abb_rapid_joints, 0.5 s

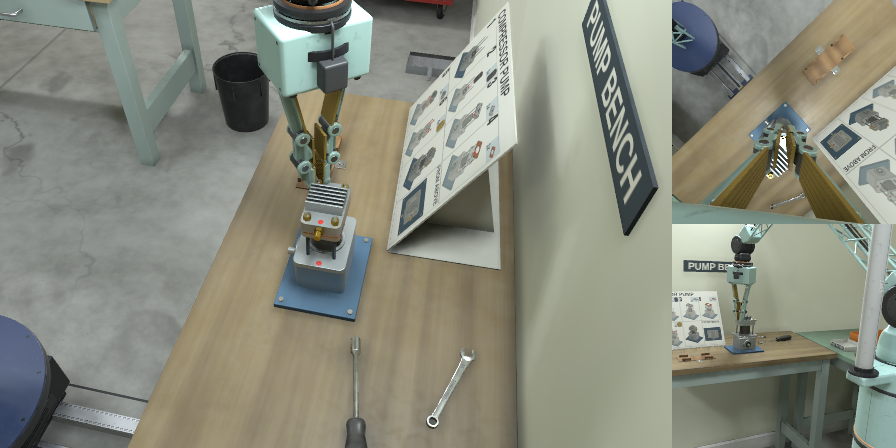R joints -14 46 86 0 47 64, 884 214 186, 0 0 -100, 77 64 0, 10. Torso joints 164. Base. Camera 1027 -374 725, -12 67 -74, 98 20 2
MoveAbsJ [-14.1,46.4,86.0,-0.2,47.4,64.3], vmax, fine, tool0;
g_MoveTo 9.7;
Set_torso [164.4];
Set_base [0.0,0.0,0.0];

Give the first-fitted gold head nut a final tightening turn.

MoveAbsJ [-14.2,46.6,85.3,-0.3,48.1,81.1], vmax, fine, tool0;
g_MoveTo 0.0;
